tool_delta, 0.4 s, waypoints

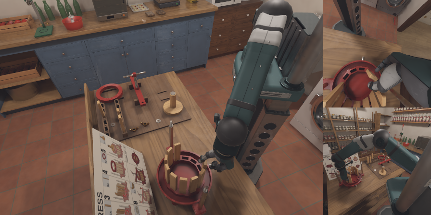R 134 608 305, -57 80 18, 78 59 -19, 22, tips 15 21 124, 15 73 125, 6 43 74. Base. Camera 774, -3 71 70, 100 5 0

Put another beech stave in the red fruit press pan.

R512453481501508519501t500499500i500500500m500500500 B500500500
